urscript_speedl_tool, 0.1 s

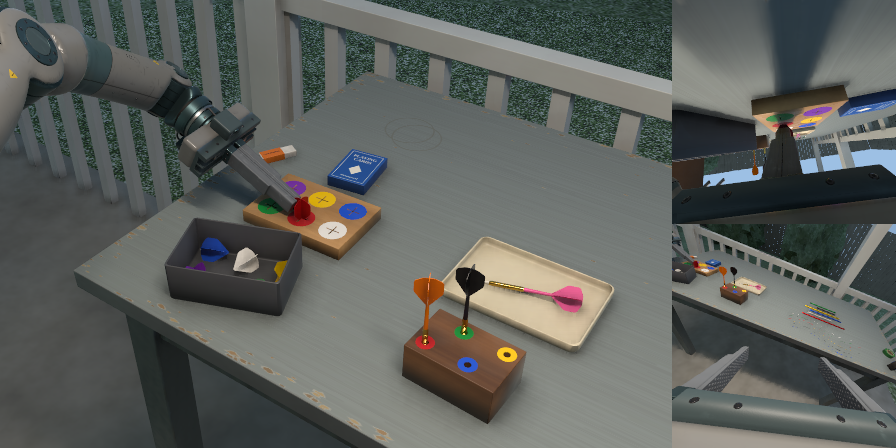R 194 512 106, 43 58 70, 89 -15 -42, 128. L -73 694 967, 75 46 -48, 55 -2 84, 0. Camera 741, 0 61 79, 100 0 0

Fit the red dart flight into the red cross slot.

speedl(in_tool([0.000, 0.000, 0.000, 0.00, 0.00, 0.00]), a=5) # right
rq_move(0) # right
speedl(in_tool([0.008, -0.001, 0.008, 0.00, 0.00, 0.00]), a=5) # left
rq_move(255) # left
